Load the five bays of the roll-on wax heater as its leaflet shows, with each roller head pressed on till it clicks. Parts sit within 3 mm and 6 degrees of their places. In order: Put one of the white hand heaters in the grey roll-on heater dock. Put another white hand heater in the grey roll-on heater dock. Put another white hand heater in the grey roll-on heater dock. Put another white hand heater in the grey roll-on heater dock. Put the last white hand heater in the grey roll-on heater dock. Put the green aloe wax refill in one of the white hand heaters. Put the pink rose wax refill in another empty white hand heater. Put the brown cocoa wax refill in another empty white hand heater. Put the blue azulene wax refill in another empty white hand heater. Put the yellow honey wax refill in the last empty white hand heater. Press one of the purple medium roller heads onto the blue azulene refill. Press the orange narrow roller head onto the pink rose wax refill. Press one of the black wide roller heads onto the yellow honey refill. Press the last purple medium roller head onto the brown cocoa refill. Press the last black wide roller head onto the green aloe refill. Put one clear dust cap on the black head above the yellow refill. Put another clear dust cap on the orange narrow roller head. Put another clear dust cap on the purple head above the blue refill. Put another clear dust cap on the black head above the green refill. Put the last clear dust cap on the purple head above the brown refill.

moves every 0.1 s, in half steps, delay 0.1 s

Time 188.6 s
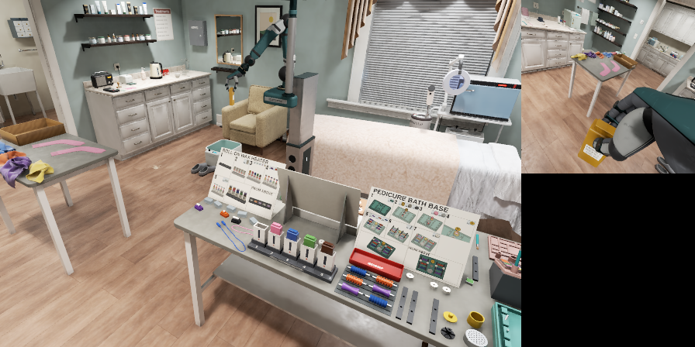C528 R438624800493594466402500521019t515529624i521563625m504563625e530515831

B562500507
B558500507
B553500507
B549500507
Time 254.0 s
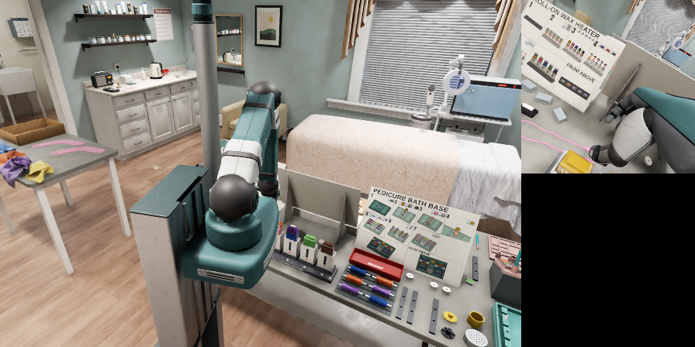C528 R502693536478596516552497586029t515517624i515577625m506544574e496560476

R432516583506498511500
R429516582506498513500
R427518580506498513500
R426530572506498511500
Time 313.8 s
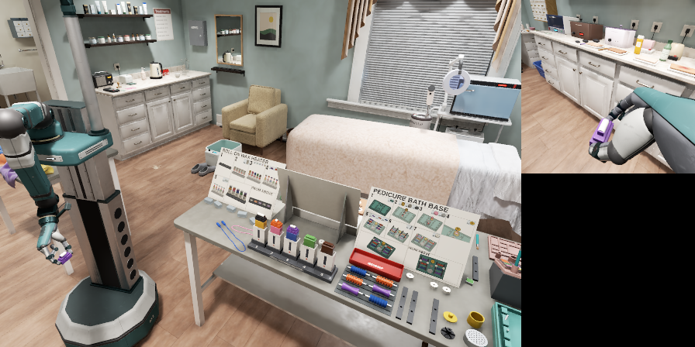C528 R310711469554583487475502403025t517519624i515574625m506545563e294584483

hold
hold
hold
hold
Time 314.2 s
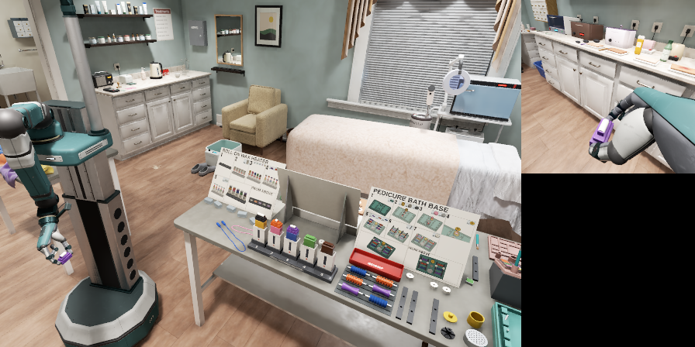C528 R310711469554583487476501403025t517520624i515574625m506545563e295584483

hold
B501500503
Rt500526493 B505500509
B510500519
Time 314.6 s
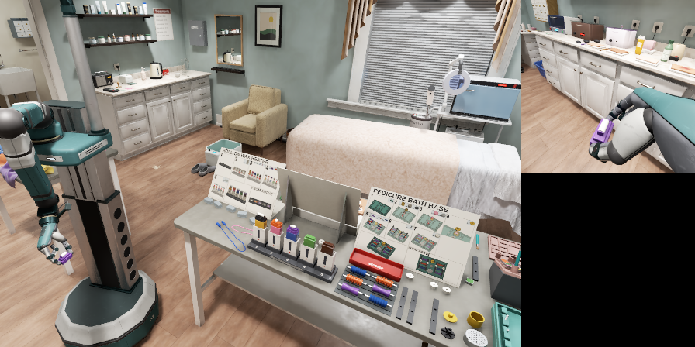C528 R311711469555583488477501403025t516520624i515574625m506545563e296584482

B514500528
B518501537
R502500502 B523501546
B527501553
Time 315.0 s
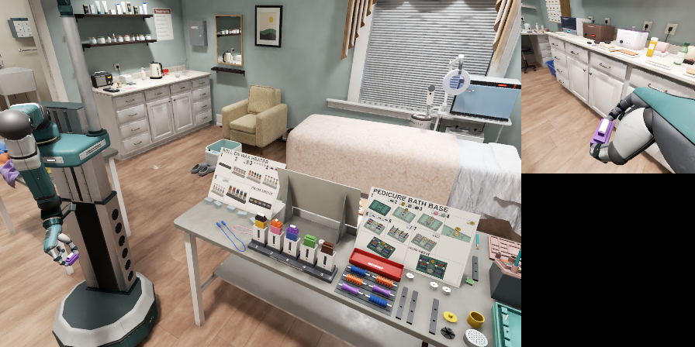C528 R321711467556583494487501401025t515520624i515574625m506545563e304584479

B530501559
B533502566
B536502573
B538503578
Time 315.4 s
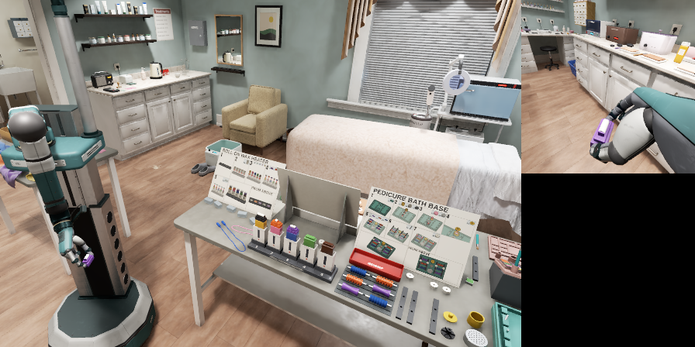C528 R339711466556583505506501400025t515520624i515574625m506545563e320584474

B539503581
B540503583
B542503584
B542503585
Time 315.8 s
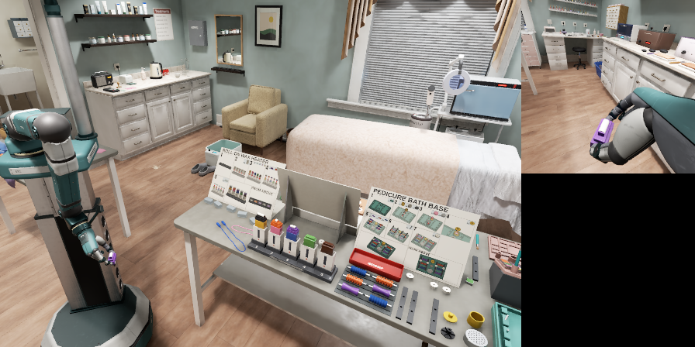C528 R361711470553583518530501405025t515520624i515574625m506545563e341584474

B541503584
B540503583
B538503580
B536503575
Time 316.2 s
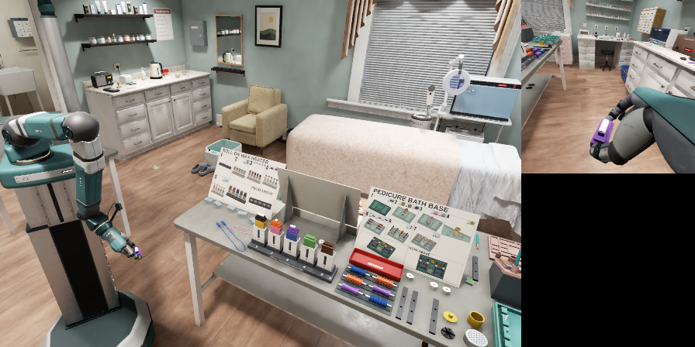C528 R381711479547583530552502415025t515520624i515574625m506545563e361584478

B534503569
B531502562
B528502556
B524502549
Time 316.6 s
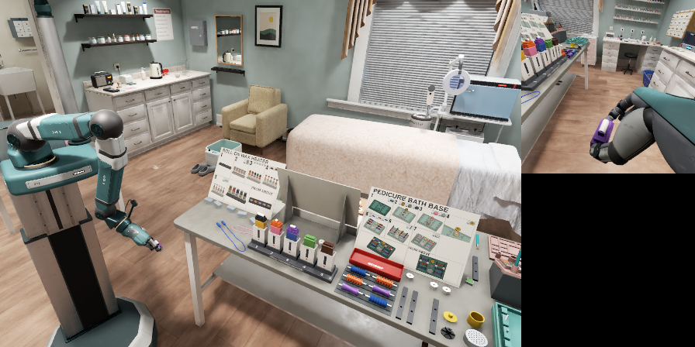C528 R396711489541583538567502426025t515520624i515574625m506545563e376584484

B521502542
B516501532
B511501523
B506501515
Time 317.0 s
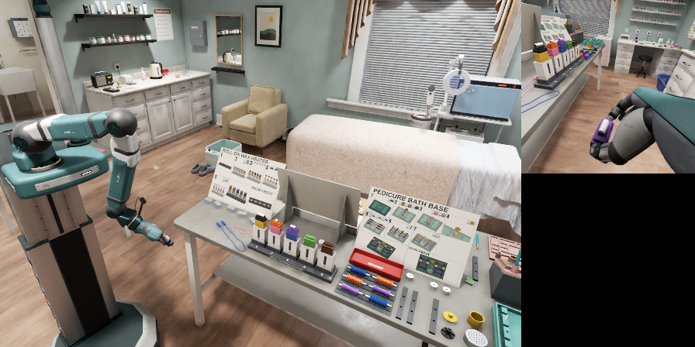C528 R402711496537583542574502433025t515520624i515574625m506545563e383584489

R498498498 B504501508
B508501505
B518501507
B530501509
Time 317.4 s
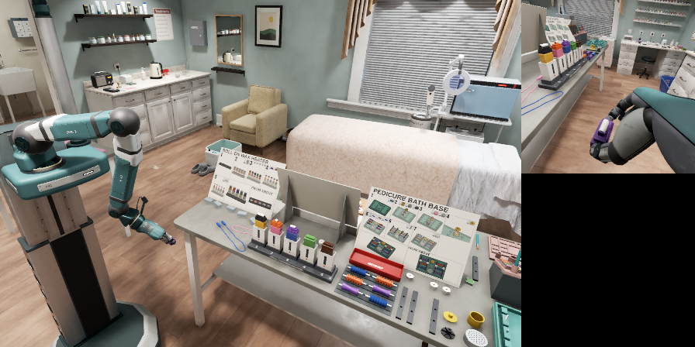C528 R405711496536583543576501435025t515520624i515574625m506545563e387584488

B541501509
B551501511
B559501514
B564501516
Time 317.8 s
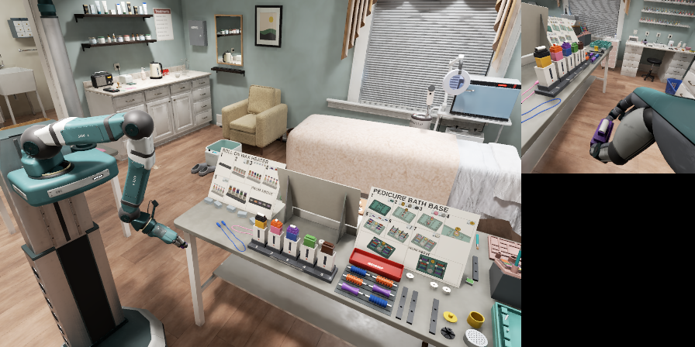C528 R421711489534583545579501438025t515520624i515574625m506545563e403584481

B568501518
B569501519
B569501519
Rt503525493 B566501518
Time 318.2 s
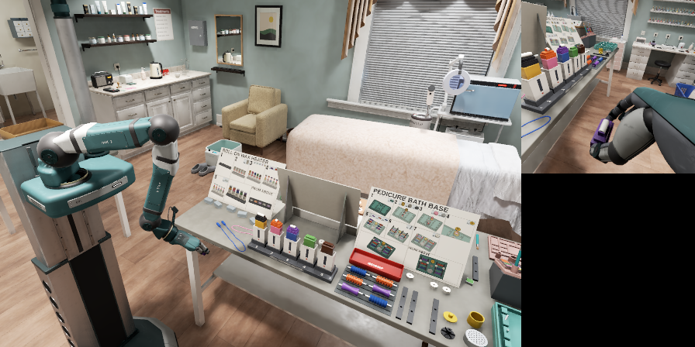C528 R445711480531583547582501443025t515520624i515574625m506545563e427584471

B560500517
B553500515
B544500513
B534500511
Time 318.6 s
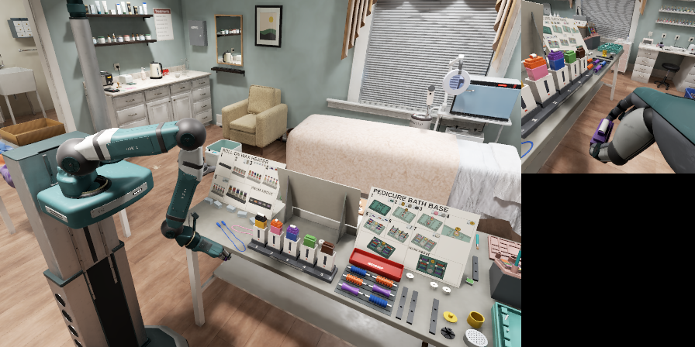C528 R464711474528583548585502447025t516520624i515574625m506545563e446583463

B522500506
B511499503
hold
hold
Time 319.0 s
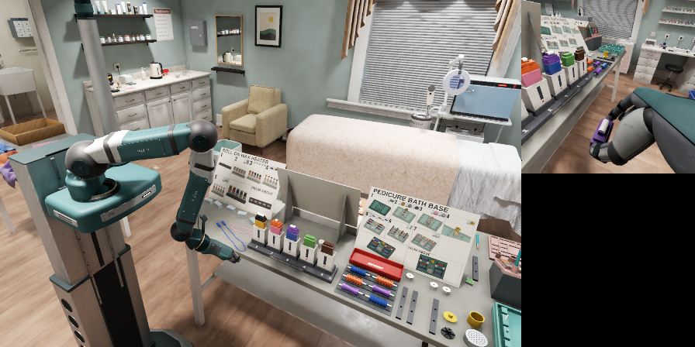C528 R469711472528583548585502448025t516520624i515574625m506545563e452583461

hold
hold
hold
R500500500
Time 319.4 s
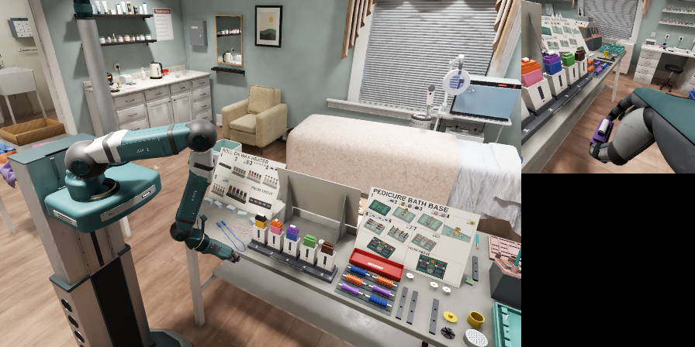C528 R469711472528583548585501448025t516520624i515574625m506545563e452584461

hold
hold
hold
R514496501 B500500500
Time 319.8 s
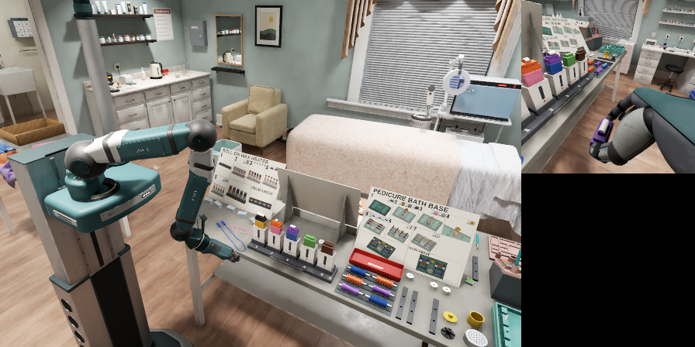C528 R469711472528583548585501448025t516520624i515574625m506545563e452584462

R533492504
R565486509
R587482511
R602478512500498500500
